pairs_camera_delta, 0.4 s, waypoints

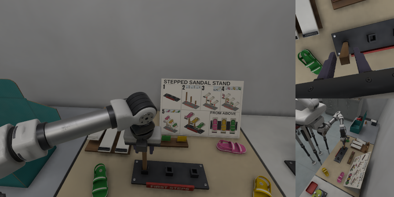R -13 184 506, 2 71 70, 100 4 -7, 40. Base. Camera 590, 0 -83 -56

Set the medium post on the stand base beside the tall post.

position x=+0 y=-4 z=-4 rotation rx=+0.0 ry=+0.0 rz=-0.1 | base forward=+0 left=+0 turn_left=+0.0
